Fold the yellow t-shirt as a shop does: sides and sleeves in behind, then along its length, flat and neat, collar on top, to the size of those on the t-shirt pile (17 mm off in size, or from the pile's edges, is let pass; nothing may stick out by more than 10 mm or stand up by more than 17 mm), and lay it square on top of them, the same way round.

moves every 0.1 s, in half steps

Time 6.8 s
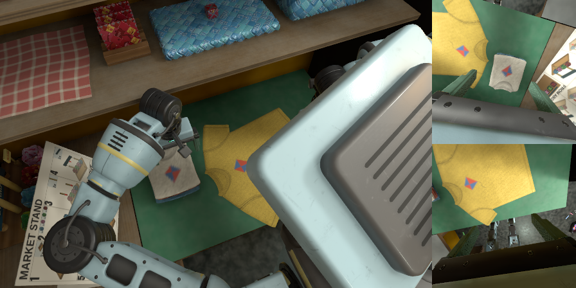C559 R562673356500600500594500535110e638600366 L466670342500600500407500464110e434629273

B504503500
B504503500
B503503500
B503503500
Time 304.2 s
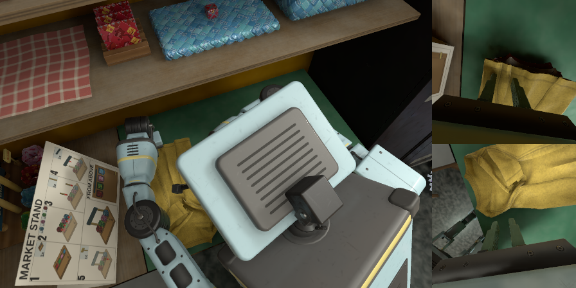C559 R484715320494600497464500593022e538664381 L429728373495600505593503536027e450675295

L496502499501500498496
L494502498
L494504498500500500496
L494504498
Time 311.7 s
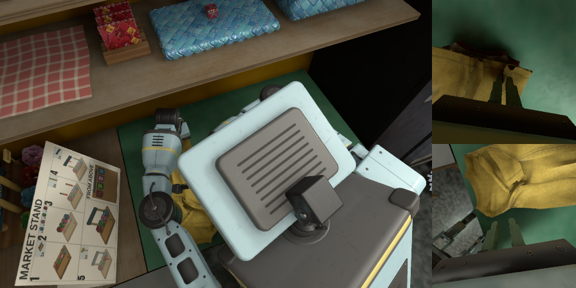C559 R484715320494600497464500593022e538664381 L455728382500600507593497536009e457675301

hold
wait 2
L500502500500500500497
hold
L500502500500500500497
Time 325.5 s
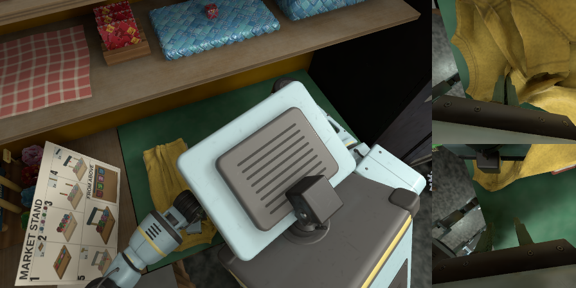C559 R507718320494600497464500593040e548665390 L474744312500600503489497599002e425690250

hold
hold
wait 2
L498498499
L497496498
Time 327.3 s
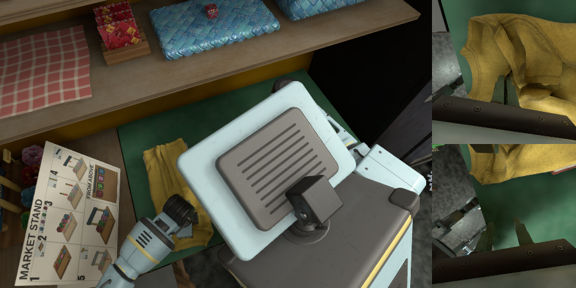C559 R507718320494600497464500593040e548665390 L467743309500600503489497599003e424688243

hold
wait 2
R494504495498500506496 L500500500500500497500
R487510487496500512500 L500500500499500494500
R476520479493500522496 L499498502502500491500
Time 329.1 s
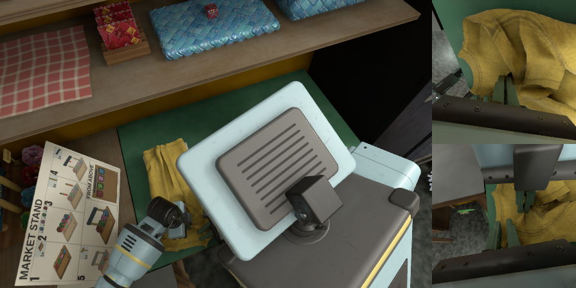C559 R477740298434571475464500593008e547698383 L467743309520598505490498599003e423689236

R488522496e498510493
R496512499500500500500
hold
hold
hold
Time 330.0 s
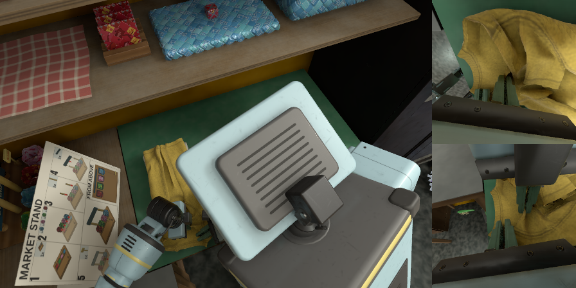C559 R476742298434571475464500593006e546700382 L467743309520598505490498599003e423689236

hold
R500502500500500500497
hold
R500500500500500500507
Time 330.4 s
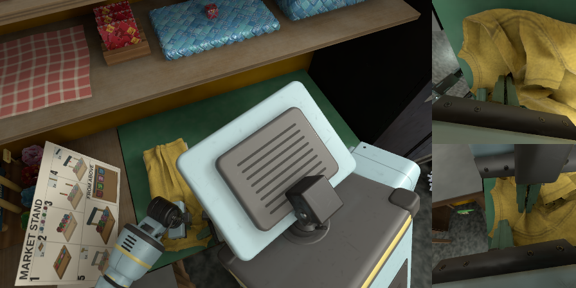C559 R476743298434571475464500593000e546700382 L467743309520598505490498599003e423689236

hold
hold
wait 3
R500502500
R500504500
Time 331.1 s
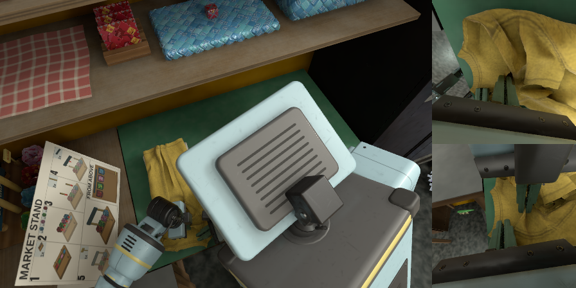C559 R476743298434571475464500593004e546700382 L467743309520598505490498599003e423689236

R500504500
hold
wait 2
R500504500
R500506500
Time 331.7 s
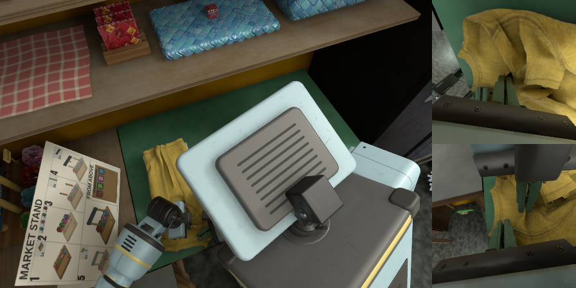C559 R476743298434571475464500593004e547701382 L467743309520598505490498599003e423689236

hold
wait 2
R502502501
R503502502
R506502502
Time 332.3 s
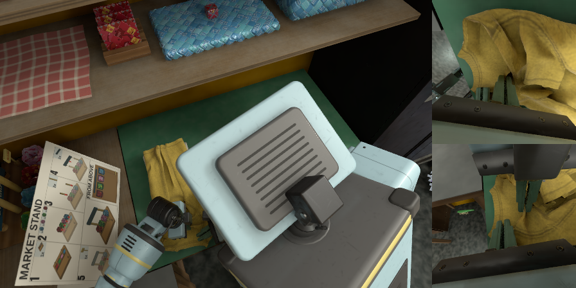C559 R476743298434570475464500593004e547701382 L467743309520598505490498599003e423689236

R510502503
R514502505
R515502507
R514502505
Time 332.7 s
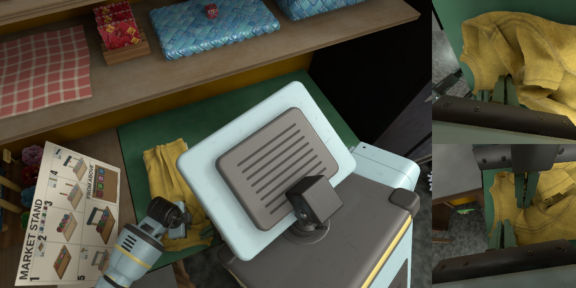C559 R479743299434570475464500593004e549701383 L467743309520598505490498599003e423689236

R512502504
R508502503
hold
R502502501
hold
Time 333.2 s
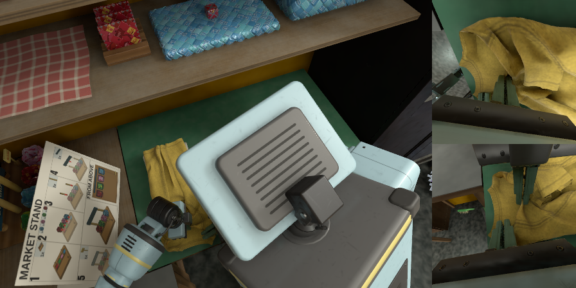C559 R480743300434570475464500593004e550701384 L467743309520598505490498599003e423689236

hold
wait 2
L501500496500500500525
L502500491
L503498487
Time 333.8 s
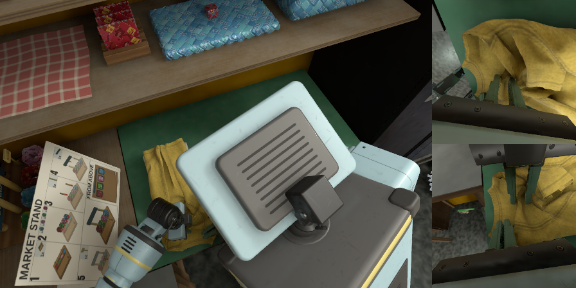C559 R480743300434570475464500593004e550701384 L467743308520598505490498599026e423688235

L502494484
L501486486500494500500
L499480492498486499500
L495478496498482499500
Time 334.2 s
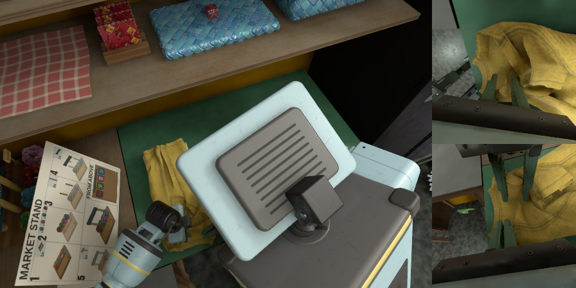C559 R480743300434570475464500593004e550701384 L467739305520598505483498598028e423687232

L492478501498478499500
L491480505497474500500
L488484509497470500500
L486486512498468499500
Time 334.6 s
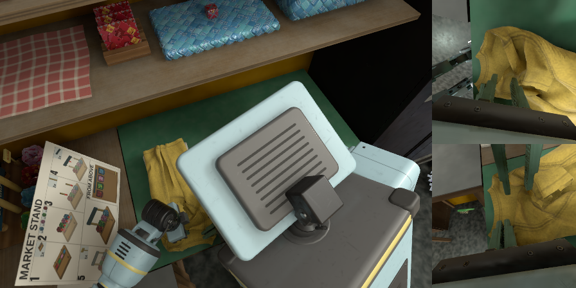C559 R480743300434570475464500593004e550701384 L465735306519598508463500593028e423685232

L485488513498470499500
L489490511500476500500
L493494509500484500500
hold
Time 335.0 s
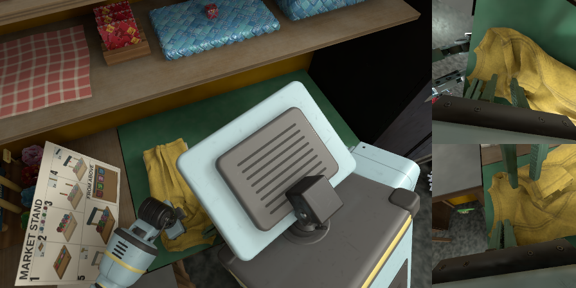C559 R480743300434570475464500593004e550701384 L463733309518598511448500586028e422685232

hold
hold
L493504499499492504500
L488510499498482509500
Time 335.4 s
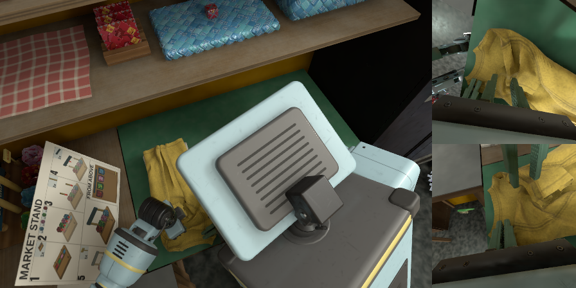C559 R480743300434570475464500593004e550701384 L461734309515598511445499583028e422685232

L484514498497478510500
L484520498496478512500
L490524500497486510500e499500507
L497524500498494506500
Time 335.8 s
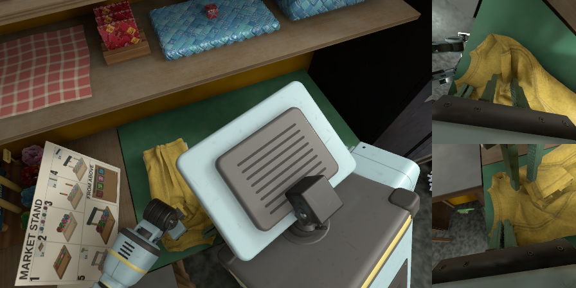C559 R480743300434570475464500593004e550701384 L459739308507599510435497576028e423685232

L500520500
L500516500499500502500
L500510500
hold
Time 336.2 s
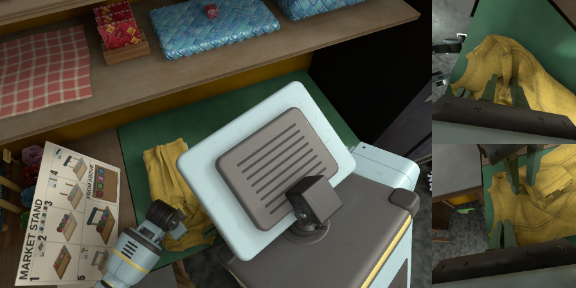C559 R480743300434570475464500593004e550701384 L459741308506599510434496575028e423687233

L500500500
hold
L500500500500500500496
L500500500
L500500500500500500496
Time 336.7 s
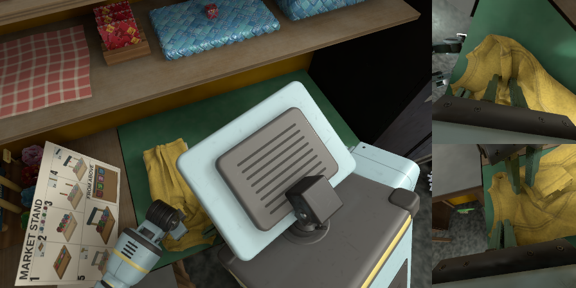C559 R480743300434570475464500593004e550701384 L459741308506599510434496575024e423687233

hold
L500500500500500500496
hold
L500500500500500500496
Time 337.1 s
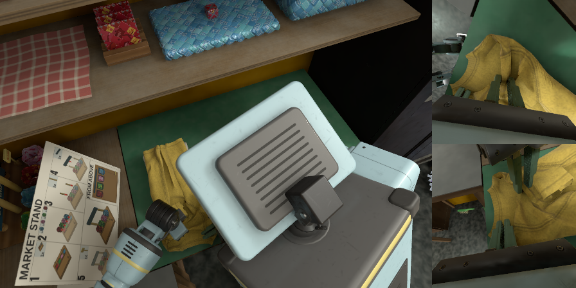C559 R480743300434570475464500593004e550701384 L459741308506599510434496575016e423687233

hold
L500500500500500500497
hold
hold
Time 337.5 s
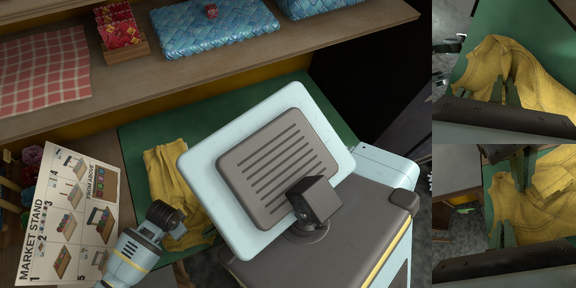C559 R480743300434570475464500593004e550701384 L459741308505599510434496575008e423687233

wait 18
L500500500500500500497
hold
hold
hold
hold
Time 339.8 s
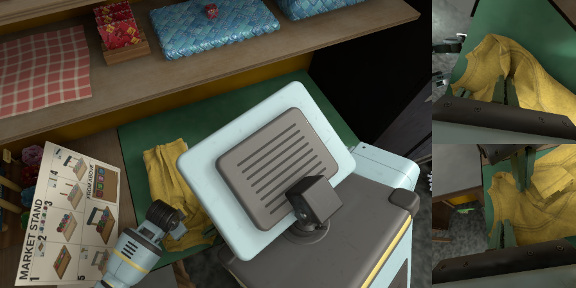C559 R480743300434570475464500593004e550701384 L459741308505599510434496575002e423687233

L500500500500500500497
hold
hold
L500500500500500500506
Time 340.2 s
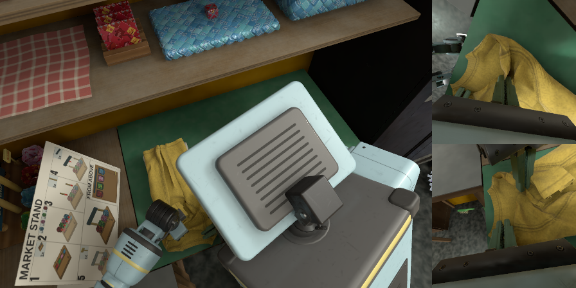C559 R480743300434570475464500593004e550701384 L459741308505599510434496575002e423687233

hold
hold
L500496500501502498500
L502492501502502497500
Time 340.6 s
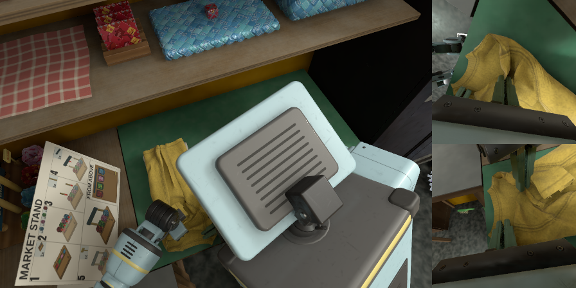C559 R480743300434570475464500593004e550701384 L459741308506599510435496576002e423687233

L503488502504504495500
L505488504504506495500
L508488506505506494500
L512488507507506491500
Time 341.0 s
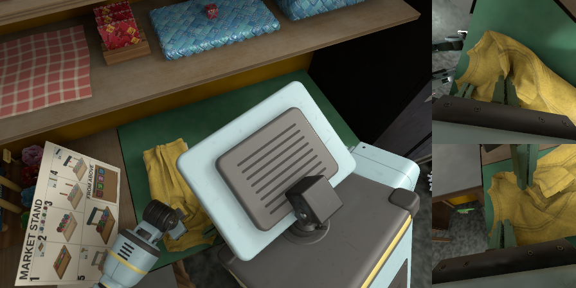C559 R480743300434570475464500593004e550701384 L461738310511598513438496578002e423686232

L515490509509508489500
L517494508507510491500
L517496508507508491500
L518500509507508491500
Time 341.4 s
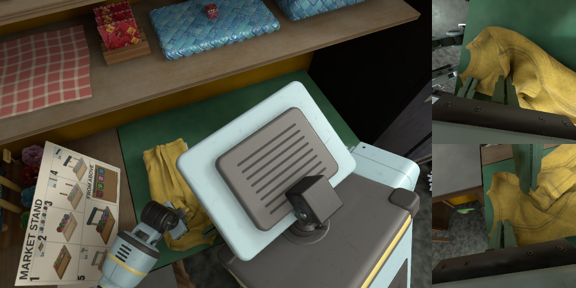C559 R480743300434570475464500593004e550701384 L464737311520596518443496582002e423687230

L517502511507508491500
L515504509505508491500
L515508507503508492500
L511508506504506495500
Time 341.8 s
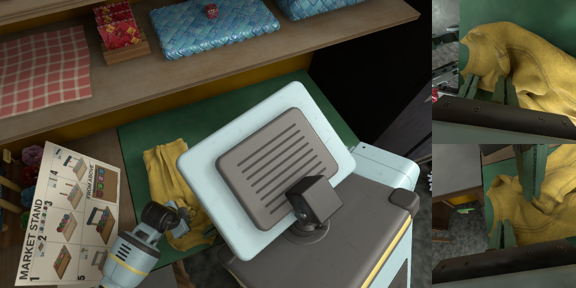C559 R480743300434570475464500593004e550701384 L468738313527594520447497585002e423689230

L506504505502504497500
L503502502
hold
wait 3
L501506498
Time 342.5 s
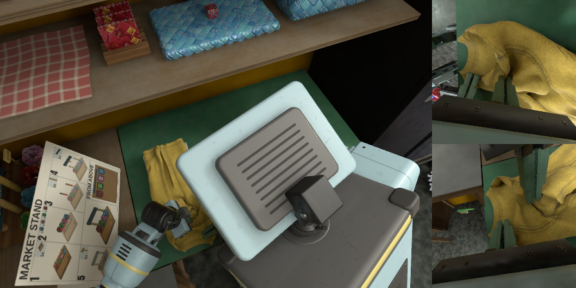C559 R480743300434570475464500593004e550701384 L468738314528594520449497586002e423689231

L501512498
hold
hold
hold
hold
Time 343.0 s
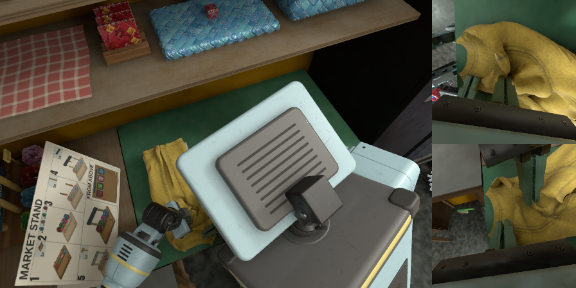C559 R480743300434570475464500593004e550701384 L468740313528594520448497586002e424690231

R500500500500500500508 L501500498500500500528
L504500495
R500496500 L505500491
R500492500501500498500 L504498488500502500500
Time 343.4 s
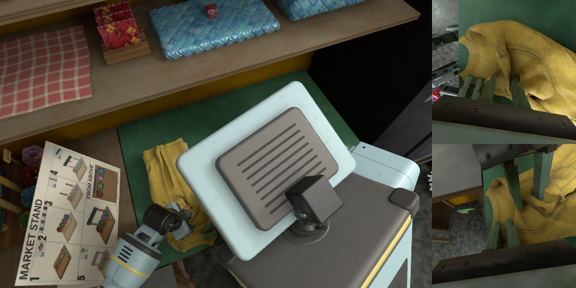C559 R480743300434571475464500593012e550701384 L469740312528594520449497586030e424690230

R500488500 L504496485
R500486500500500497500 L505494484500502500500
R500484500501500496500 L502492484499502502500
R503482500 L498488486498504503500
